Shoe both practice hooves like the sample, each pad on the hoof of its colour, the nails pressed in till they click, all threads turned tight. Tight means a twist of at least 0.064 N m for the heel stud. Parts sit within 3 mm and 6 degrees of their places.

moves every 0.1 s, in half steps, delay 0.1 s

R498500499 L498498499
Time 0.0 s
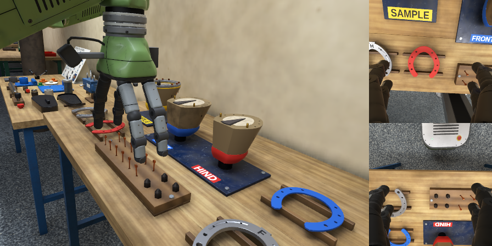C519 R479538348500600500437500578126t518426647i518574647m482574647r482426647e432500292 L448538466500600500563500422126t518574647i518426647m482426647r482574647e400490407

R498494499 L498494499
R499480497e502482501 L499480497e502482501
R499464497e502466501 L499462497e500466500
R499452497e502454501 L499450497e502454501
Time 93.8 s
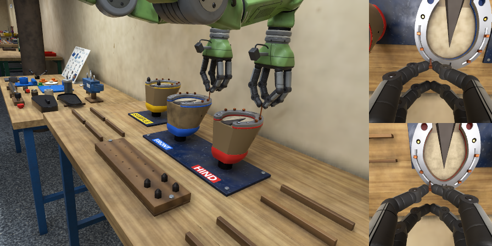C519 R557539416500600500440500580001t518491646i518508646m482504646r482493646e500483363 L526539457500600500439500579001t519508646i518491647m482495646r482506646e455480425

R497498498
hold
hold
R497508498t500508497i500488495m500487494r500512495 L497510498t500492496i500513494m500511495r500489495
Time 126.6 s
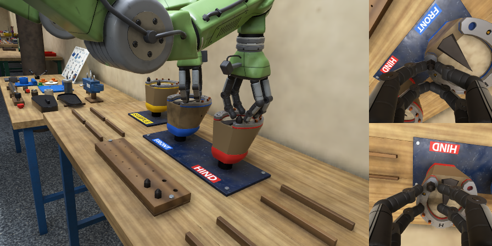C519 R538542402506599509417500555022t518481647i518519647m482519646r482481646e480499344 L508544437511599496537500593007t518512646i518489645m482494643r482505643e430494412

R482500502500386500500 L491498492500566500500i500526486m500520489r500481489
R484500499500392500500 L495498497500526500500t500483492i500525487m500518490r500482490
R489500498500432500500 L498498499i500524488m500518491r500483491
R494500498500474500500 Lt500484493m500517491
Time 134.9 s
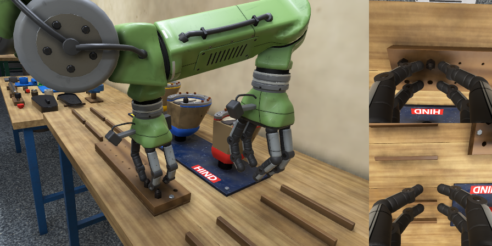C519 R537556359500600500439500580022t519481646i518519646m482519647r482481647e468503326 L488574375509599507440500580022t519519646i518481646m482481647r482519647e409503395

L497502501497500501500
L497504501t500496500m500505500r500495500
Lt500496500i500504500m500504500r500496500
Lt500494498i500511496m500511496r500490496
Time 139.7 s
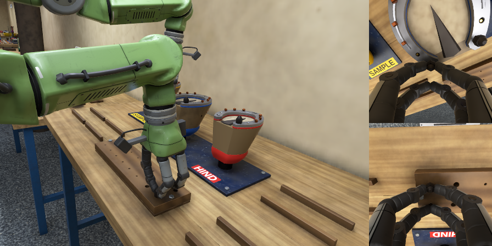C519 R495573366509599507440500580008t519488646i518512646m482506644r482494644e441508302 L487543455489599501491500400008t518512646i518488646m482494644r482506644e427482417

R506454513500482500500t500506498i500491497r500503499e502494501 L503502514500616500500i500516493m500511495r500489495e496534495
R512440532500448500500t500506498i500492497m500498499r500502499 L507502512500616500500t500489496
R518432548500416500500 L509502511500616500500
R521434558500400500500m500497499r500503499 L512502508502616501500t500491496i500515494m500509496r500491496
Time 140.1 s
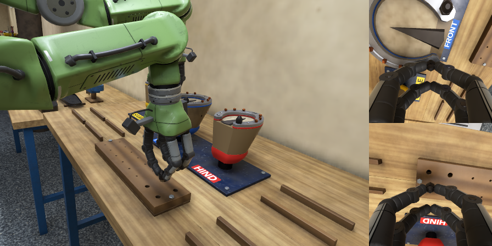C519 R497561373507599510417500555009t519488646i518512646m482506644r482493644e445507307 L489543458493599509420500440008t518512646i518488646m482494644r482506644e426488416

R523440559500392500500 L514502504502616501500i500513495m500508496r500492496
R526442558500390500500m500496498r500504498 L513502502500618500500t500492497i500512496m500507497r500493497
R527446557500390500500t500507497i500491496 L513502499500616500500i500511496m500506497
R527448557500390500500 L513502494500616500500i500512495m500507496
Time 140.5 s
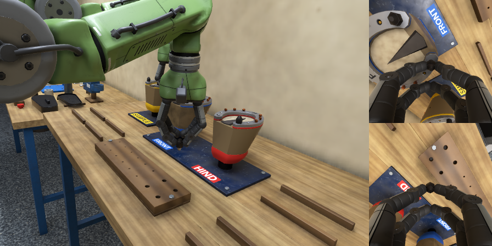C519 R502549385498599511402500480009t519488646i518512646m482506644r482493644e455503320 L493543459502599511402500519008t518512646i518488646m482494644r482506644e425493415

R528450555500390500500i500492497 L513502492502616501500m500507497
R530452552500390500500i500491496e551434563 L511502491502616501500e501524503
R533458551501390498500t500508497i500489496m500495498r500506498 L509502487500616500500
R538464552501390498500m500494498 L506502484500616500500i500511496m500506497r500494497
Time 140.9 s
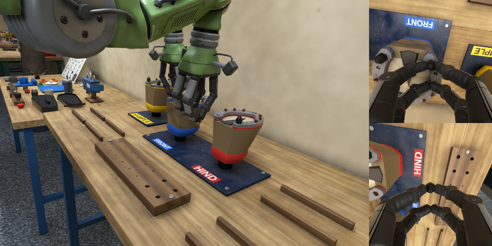C519 R509539397490599506446500416009t519488646i518512646m482506644r482493644e467491334 L496543457509599506448500586008t518512646i518488646m482494644r482506644e424497415

R541474554500390500500t500509496i500488495m500493497r500507497 L501502484500616500500
R545482554502390501500t500508497i500488496 L499502483500616500500t500493497i500510496
R544500546502390501500t500507497i500490496m500495498r500505498 L497502483500614500500r500495498
R537516532501390498500i500491497m500496499r500504499 L492502483500616500500m500506498
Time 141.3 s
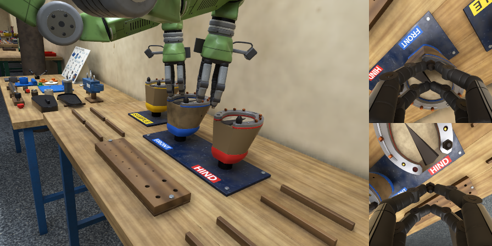C519 R518536408488599497523500403009t519488646i518513646m482506644r482494644e478481349 L496543453511599497529499596008t519512646i518488646m482494644r482506644e425498416

R523524516501404498500t500506498m500497499r500503499 L488502485499616502500t500492497i500512495m500507497r500493497
R512524503503426499500t500505498i500492497m500498499r500502499 L487500487499616502500t500491496i500514495m500509496r500491496
R505516496503454499500i500493498m500499499r500501499 L485500490500616500500
R499508494501480498500t500504499i500495499m500501500r500499500 L483500493500616500500
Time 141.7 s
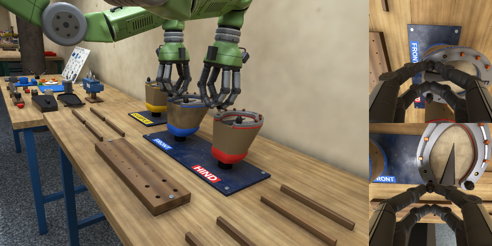C519 R522540410491599492570500429009t519488646i518513646m482507645r482493645e480478353 L494543451504599490590500543008t519512646i518488646m482494644r482506644e426498418

Rt500503499i500496499 L486500496500590500500m500508496r500492496
R498500499i500495498 L492500497500546500500
hold
R498498499500500500500i500496499m500501501r500499501
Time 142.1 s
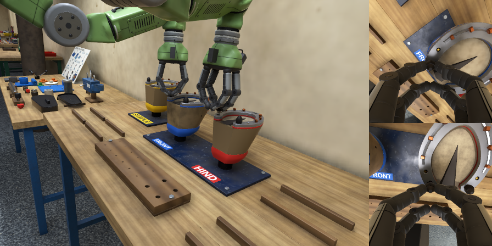C519 R522540410492599492572500431010t519487647i518513647m482507645r482492645e480478353 L492543450500599489600500503008t519512646i518488646m482494644r482506644e427498418

Rt500503499
hold
R499502497t500502499i500497498m500501500r500499500 Lt500496498i500507497m500504498r500496498
R499504497i500497499 L498500499497500501500t500499500i500501500m500501500r500499500
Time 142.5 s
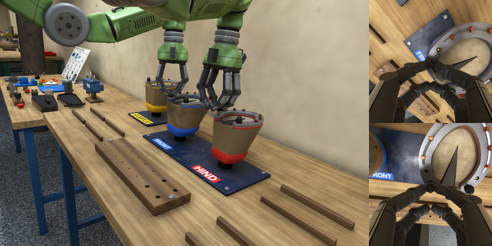C519 R522541409492599492572500431010t519487647i518513647m482509646r482491646e480479353 L492543450500599489600500503008t519512646i518488646m482494644r482506644e427498418

R498506499m500501500r500499500 L498498499497502501500t500501500i500499500m500499500r500501500
R498506499i500496499 Lt500501500i500498500m500498500r500502500
R498506499t500504499i500494498m500498499r500502499 L501498498500486500500t500502500i500498500m500498500r500502500
R497506498 L504496498500458500500t500503500i500497500m500497500r500503500
